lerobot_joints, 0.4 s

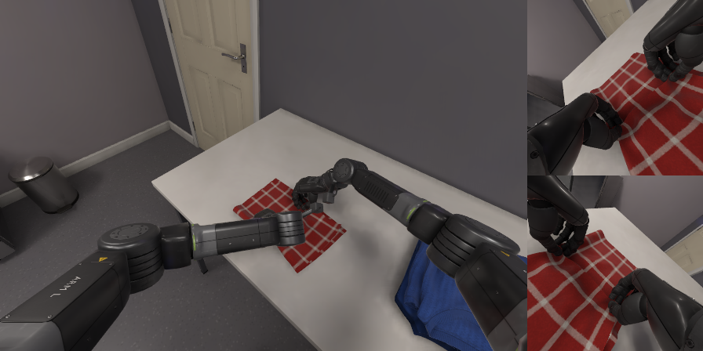R joints 55 28 -66 55 90 -49 -44, 572 -163 835, -5 4 -100, 58 82 0, 0, tips 16 43 121, 21 57 124, 4 58 124, -12 54 122, -28 56 110. L joints 56 2 -91 76 21 -89 111, 472 -49 836, 4 -6 -100, -87 -48 0, 1, tips 16 -43 122, 21 -58 125, 5 -60 125, -12 -55 122, -28 -57 109. Torso joints 390. Base. Head -3 45. Camera 74 -6 1485, 71 -4 -71, -5 -100 0
{"right_j1.pos": 54.6, "right_j2.pos": 28.4, "right_j3.pos": -65.6, "right_j4.pos": 54.9, "right_j5.pos": 90.1, "right_j6.pos": -49.3, "right_j7.pos": -44.0, "right_grip.pos": 0, "right_thumb_x.pos": 16.2, "right_thumb_y.pos": 43.5, "right_thumb_z.pos": 121.5, "right_index_x.pos": 21.0, "right_index_y.pos": 57.4, "right_index_z.pos": 124.3, "right_middle_x.pos": 4.4, "right_middle_y.pos": 57.6, "right_middle_z.pos": 123.8, "right_ring_x.pos": -12.3, "right_ring_y.pos": 53.9, "right_ring_z.pos": 121.6, "right_little_x.pos": -27.9, "right_little_y.pos": 56.2, "right_little_z.pos": 109.5, "left_j1.pos": 56.5, "left_j2.pos": 1.6, "left_j3.pos": -91.0, "left_j4.pos": 75.9, "left_j5.pos": 21.0, "left_j6.pos": -89.0, "left_j7.pos": 111.2, "left_grip.pos": 1, "left_thumb_x.pos": 16.1, "left_thumb_y.pos": -43.2, "left_thumb_z.pos": 121.7, "left_index_x.pos": 21.3, "left_index_y.pos": -57.8, "left_index_z.pos": 124.9, "left_middle_x.pos": 4.6, "left_middle_y.pos": -60.4, "left_middle_z.pos": 124.8, "left_ring_x.pos": -12.4, "left_ring_y.pos": -54.8, "left_ring_z.pos": 121.6, "left_little_x.pos": -27.9, "left_little_y.pos": -56.9, "left_little_z.pos": 109.3, "t1.pos": 390.3, "forward.pos": 0.0, "left.pos": 0.0, "turn_left.pos": 0.0, "pan.pos": -2.9, "tilt.pos": 44.7}

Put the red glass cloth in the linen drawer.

{"right_j1.pos": 54.9, "right_j2.pos": 28.8, "right_j3.pos": -65.7, "right_j4.pos": 55.7, "right_j5.pos": 89.9, "right_j6.pos": -49.7, "right_j7.pos": -43.2, "right_grip.pos": 0, "right_thumb_x.pos": 17.0, "right_thumb_y.pos": 52.2, "right_thumb_z.pos": 118.6, "right_index_x.pos": 20.3, "right_index_y.pos": 49.1, "right_index_z.pos": 122.7, "right_middle_x.pos": 4.4, "right_middle_y.pos": 54.6, "right_middle_z.pos": 123.8, "right_ring_x.pos": -12.3, "right_ring_y.pos": 52.8, "right_ring_z.pos": 121.6, "right_little_x.pos": -27.9, "right_little_y.pos": 55.2, "right_little_z.pos": 109.5, "left_j1.pos": 56.7, "left_j2.pos": 1.9, "left_j3.pos": -90.7, "left_j4.pos": 76.8, "left_j5.pos": 21.3, "left_j6.pos": -89.7, "left_j7.pos": 111.0, "left_grip.pos": 0, "left_thumb_x.pos": 17.0, "left_thumb_y.pos": -52.4, "left_thumb_z.pos": 118.3, "left_index_x.pos": 20.1, "left_index_y.pos": -49.7, "left_index_z.pos": 122.1, "left_middle_x.pos": 4.6, "left_middle_y.pos": -54.8, "left_middle_z.pos": 123.1, "left_ring_x.pos": -12.4, "left_ring_y.pos": -53.5, "left_ring_z.pos": 121.6, "left_little_x.pos": -27.9, "left_little_y.pos": -55.9, "left_little_z.pos": 109.3, "t1.pos": 390.2, "forward.pos": 0.0, "left.pos": 0.2, "turn_left.pos": 0.0, "pan.pos": -2.9, "tilt.pos": 44.8}
